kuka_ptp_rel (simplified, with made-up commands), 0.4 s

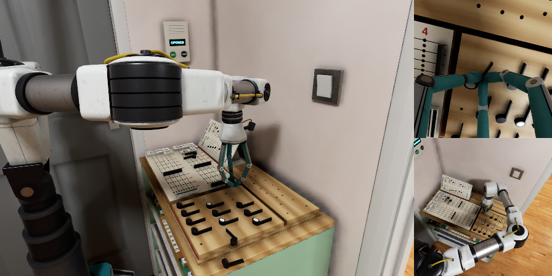R joints 98 48 -102 86 -87 81 -39, 587 -232 849, 0 0 -100, -24 -97 0, 0, tips 0 -8 199, 4 3 199, -4 3 199. Torso joints 300. Base. Camera 280 -841 1249, 33 88 -34, 93 -37 -5

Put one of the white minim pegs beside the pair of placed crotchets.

PTP_REL {A1 1.52, A2 -8.67, A3 -1.54, A4 1.13, A5 1.79, A6 -1.18, A7 53.54}
GRIP(12.4)
SET_index({index_x 1.0, index_y 0.0, index_z 1.5})
SET_middle({middle_x -1.0, middle_y 0.1, middle_z 0.7})
SET_torso({t1 -1.8})
